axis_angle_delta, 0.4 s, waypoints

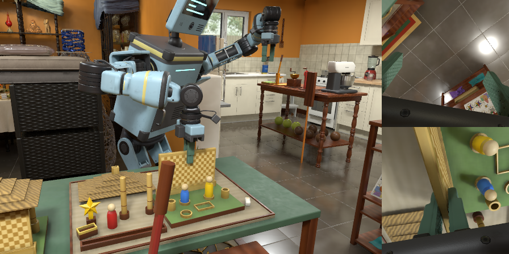R 445 -438 137, -2 -3 -100, 84 -54 0, 9. L 468 252 448, 0 0 -100, 0 100 0, 110. Base. Camera 907 -1187 467, -50 83 -25, 85 52 2

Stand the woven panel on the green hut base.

right position: -0.2 -0.2 -1.4; rotation: 0.83 -0.56 0.00 1.5; gripper: 0.0
left position: 0.0 0.0 0.0
base: 0.0 0.0 0.0
